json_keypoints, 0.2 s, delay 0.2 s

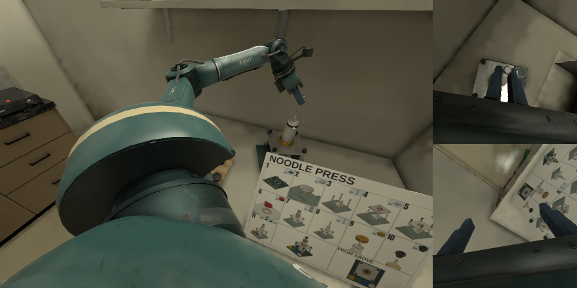R 407 -90 360, 0 0 -100, 0 100 0, 110. L 571 457 321, 56 -31 -77, -47 -88 1, 11. Base. Head 66 42. Camera 63 77 590, 30 69 -66, 92 -40 0
{"right": {"points": [407.0, -90.5, 479.8, 407.0, -155.5, 359.8, 407.2, -25.5, 359.8]}, "left": {"points": [503.7, 494.4, 412.5, 564.0, 443.3, 320.9, 578.6, 470.5, 320.5]}, "base": [0.0, 0.0, 0.000], "head": [1.159, 0.726]}

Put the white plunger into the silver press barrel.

{"right": {"points": [406.9, -90.6, 479.8, 406.9, -155.5, 359.8, 407.1, -25.5, 359.8]}, "left": {"points": [503.7, 494.8, 401.0, 566.4, 448.3, 309.2, 575.9, 465.9, 309.0]}, "base": [0.1, 0.0, 0.000]}
